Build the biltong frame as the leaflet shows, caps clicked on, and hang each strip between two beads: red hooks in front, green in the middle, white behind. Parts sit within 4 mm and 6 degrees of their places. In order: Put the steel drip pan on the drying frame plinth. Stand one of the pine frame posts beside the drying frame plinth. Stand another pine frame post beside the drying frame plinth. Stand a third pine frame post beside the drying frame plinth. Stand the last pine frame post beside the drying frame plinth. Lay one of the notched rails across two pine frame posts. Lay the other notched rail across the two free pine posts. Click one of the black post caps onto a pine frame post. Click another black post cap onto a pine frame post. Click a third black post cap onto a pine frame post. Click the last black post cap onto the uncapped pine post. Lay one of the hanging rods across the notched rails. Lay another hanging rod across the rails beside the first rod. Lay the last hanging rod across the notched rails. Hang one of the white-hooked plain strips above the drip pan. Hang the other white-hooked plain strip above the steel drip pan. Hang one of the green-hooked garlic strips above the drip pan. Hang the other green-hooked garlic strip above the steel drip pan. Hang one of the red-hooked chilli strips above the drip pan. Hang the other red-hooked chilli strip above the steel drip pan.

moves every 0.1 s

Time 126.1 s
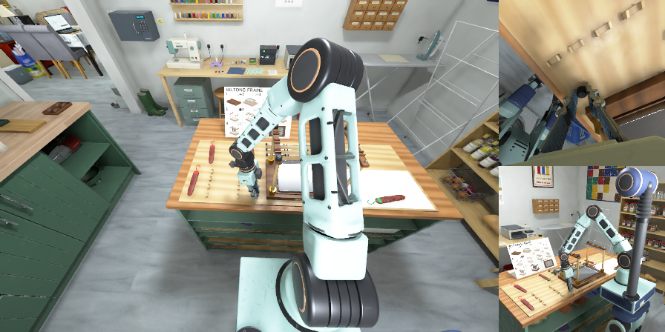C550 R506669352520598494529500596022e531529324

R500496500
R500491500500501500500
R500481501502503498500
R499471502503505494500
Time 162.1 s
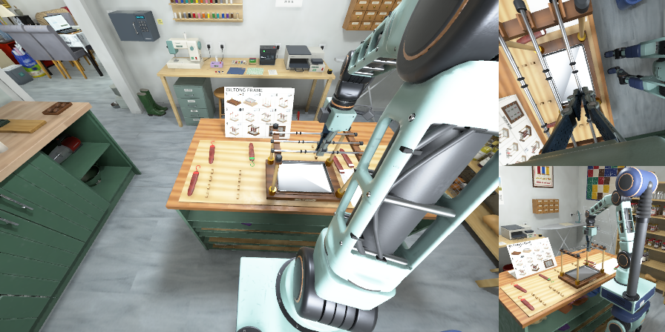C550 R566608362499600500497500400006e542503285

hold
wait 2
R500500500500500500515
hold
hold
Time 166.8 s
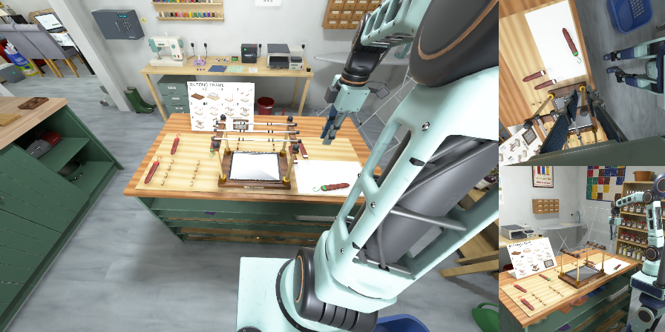C550 R566592362499600500497500400021e541502280

R501505503500498500503
R502511508499495499507
R505519515498491498500
R507526521498487498505
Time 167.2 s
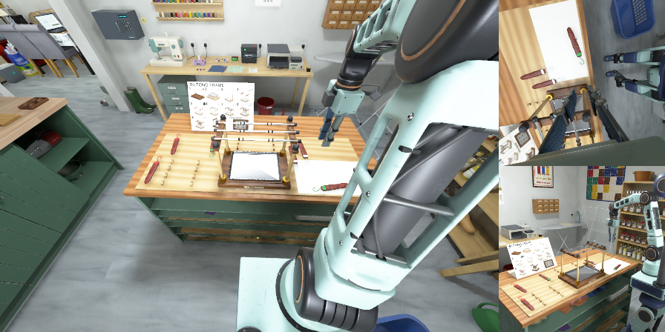C550 R567598366501600498507498400030e542503285

R509535526498483499500
R511541531498479499503
R512544533498476499500
R512544533499474499500
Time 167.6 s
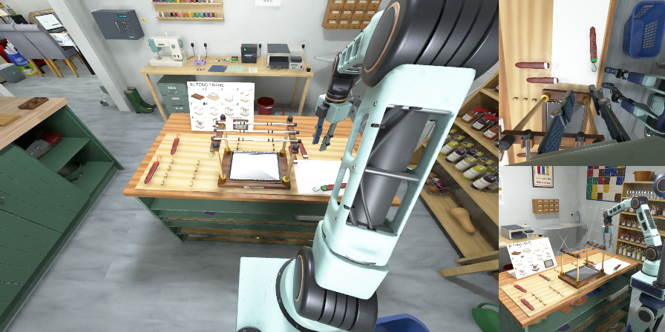C550 R572616380504600495539494408036e546512303

R512545533500473500500
R512545533501474501500
R510545532501476502500
R509546530502477503500
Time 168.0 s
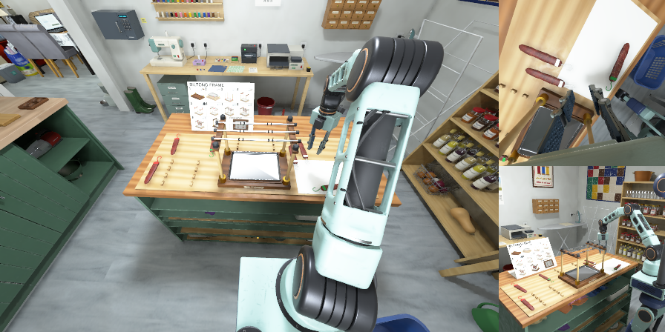C550 R576636394503600495571495430036e554526319

R508548527503480503500
R507548522503483502500
R505543517503487501500
R503536512503491501500
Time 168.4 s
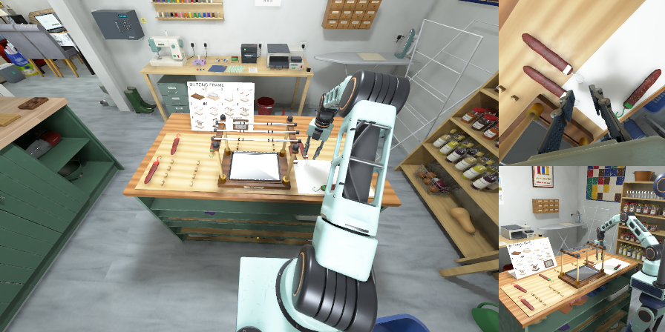C550 R579656403500600498585499448036e560541329

R502525507502495501500
R501515503501497500500
R500507501
R500502500501500500500
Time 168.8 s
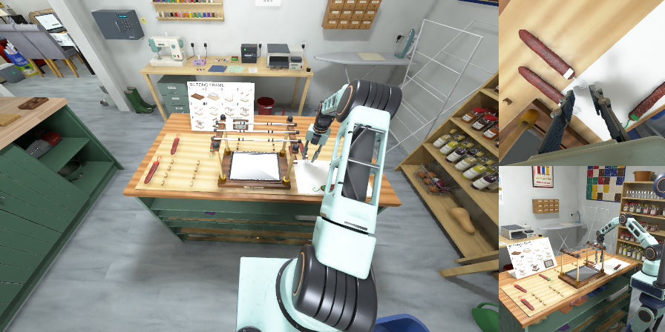C550 R579662404500600499588500452036e562546332

R500500500
hold
hold
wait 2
R501502500
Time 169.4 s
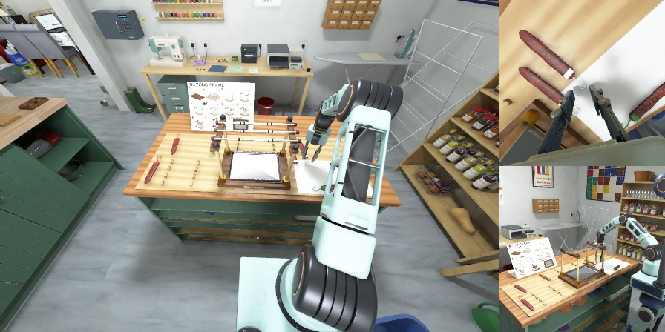C550 R579662404500600500587500451036e562546332

R502506501500499500500
R502511501
R502514501500499500500
R502514501
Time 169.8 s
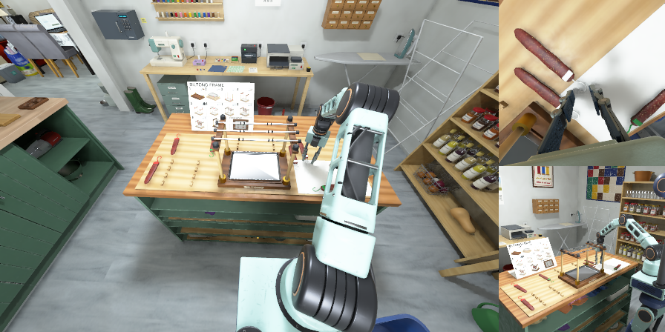C550 R580666405500600500588500453036e563549333

R501512500
R500508500
R500504500
R500502500
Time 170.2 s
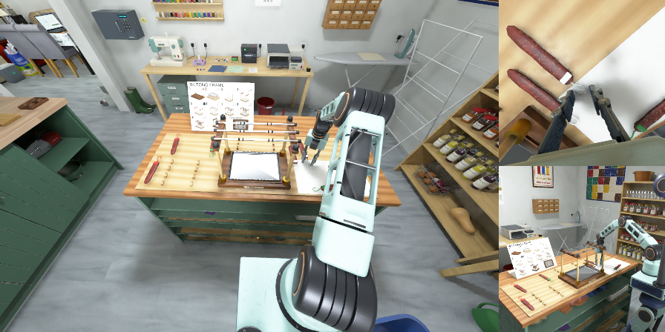C550 R580670405500600500588500453036e563551334

hold
hold
R500500500500500500487
hold
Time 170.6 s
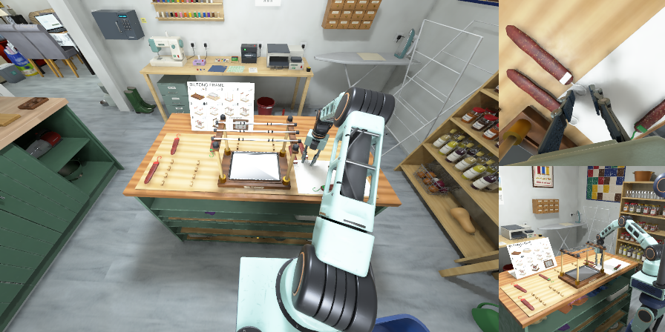C550 R580670405500600500588500453034e563551334

hold
hold
hold
hold
R500495500
